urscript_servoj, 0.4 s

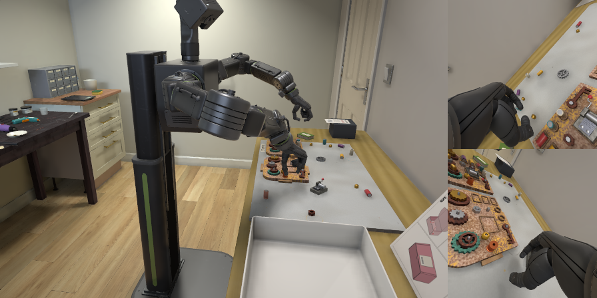R joints 95 61 -115 134 44 -50 60, 423 -142 891, 0 1 -100, 86 51 0, 18, tips 13 17 105, 13 61 105, 5 36 61, -8 33 53, -18 33 47. L joints 114 75 -123 124 62 -52 50, 481 282 949, 0 -1 -100, -99 17 0, 6, tips 15 -26 90, 15 -53 91, 5 -36 62, -9 -34 55, -19 -34 49. Torso joints 693. Base. Camera 348 -1101 1314, -15 93 -35, 99 16 0
servoj([1.6526, 1.0575, -1.9992, 2.3396, 0.7710, -0.8741, 1.0540]) # right
rq_move(197) # right
set_thumb([0.013, 0.017, 0.105]) # right
set_index([0.013, 0.061, 0.105]) # right
set_middle([0.005, 0.036, 0.061]) # right
set_ring([-0.008, 0.033, 0.053]) # right
set_little([-0.018, 0.033, 0.047]) # right
servoj([1.9965, 1.3147, -2.1404, 2.1681, 1.0862, -0.8996, 0.8667]) # left
rq_move(235) # left
set_thumb([0.015, -0.026, 0.090]) # left
set_index([0.015, -0.053, 0.091]) # left
set_middle([0.005, -0.036, 0.062]) # left
set_ring([-0.009, -0.034, 0.055]) # left
set_little([-0.019, -0.034, 0.049]) # left
set_torso([0.693])
set_base([0.000, 0.000, 0.0000])

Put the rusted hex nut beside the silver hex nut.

servoj([1.6742, 1.2849, -2.0201, 2.2441, 0.8019, -0.8560, 1.0338]) # right
rq_move(196) # right
set_thumb([0.012, 0.018, 0.105]) # right
set_ring([-0.008, 0.034, 0.055]) # right
set_little([-0.018, 0.033, 0.048]) # right
servoj([1.9977, 1.3138, -2.1397, 2.1673, 1.0882, -0.9012, 0.8658]) # left
rq_move(237) # left
set_ring([-0.009, -0.034, 0.056]) # left
set_little([-0.018, -0.034, 0.048]) # left
